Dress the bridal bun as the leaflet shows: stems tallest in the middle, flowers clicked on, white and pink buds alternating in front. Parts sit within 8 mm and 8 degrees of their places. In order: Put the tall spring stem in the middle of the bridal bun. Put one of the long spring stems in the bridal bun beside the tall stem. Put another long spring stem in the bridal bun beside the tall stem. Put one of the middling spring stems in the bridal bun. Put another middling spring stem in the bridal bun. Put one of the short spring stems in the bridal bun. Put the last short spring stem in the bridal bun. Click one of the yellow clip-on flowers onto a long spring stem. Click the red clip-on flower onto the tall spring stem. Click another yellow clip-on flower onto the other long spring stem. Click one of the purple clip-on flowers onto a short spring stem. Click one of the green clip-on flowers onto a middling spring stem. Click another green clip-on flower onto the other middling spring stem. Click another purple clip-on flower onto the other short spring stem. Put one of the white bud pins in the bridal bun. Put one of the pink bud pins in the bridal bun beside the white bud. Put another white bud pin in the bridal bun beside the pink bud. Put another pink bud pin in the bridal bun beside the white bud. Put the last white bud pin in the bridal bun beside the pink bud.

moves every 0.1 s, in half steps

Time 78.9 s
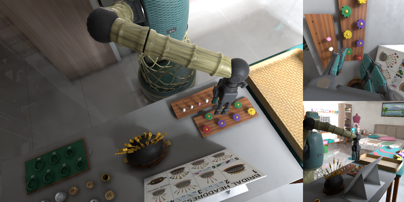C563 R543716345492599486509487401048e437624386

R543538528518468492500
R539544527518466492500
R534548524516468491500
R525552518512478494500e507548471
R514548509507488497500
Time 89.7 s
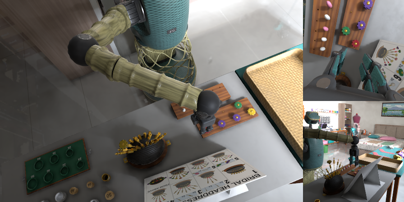C563 R523719325503600501536500407048e413641376

R553586518497500505500e557522482
R538574515499500504500e542522485
R521556509500500502500e523518489
R508528502
R502508500
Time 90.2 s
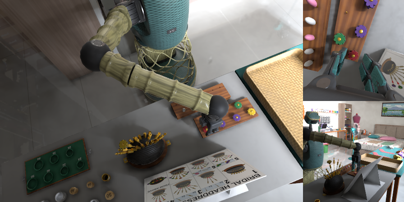C563 R531734327500600501536500407048e423646372

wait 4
R500500500
hold
hold
R500520500
R498540500500498500500
R498546500
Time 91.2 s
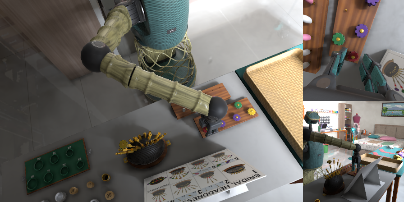C563 R530737327500600500536500407048e423648371

R500538500
R502520502e499514494
hold
hold
R500500500498498500460
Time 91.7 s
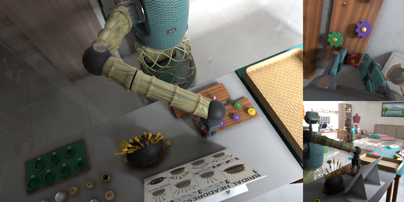C563 R530744327500600501537500407048e423650370

R500500500498498500460
R500500500500500500460
R500500500500502500467
hold
hold
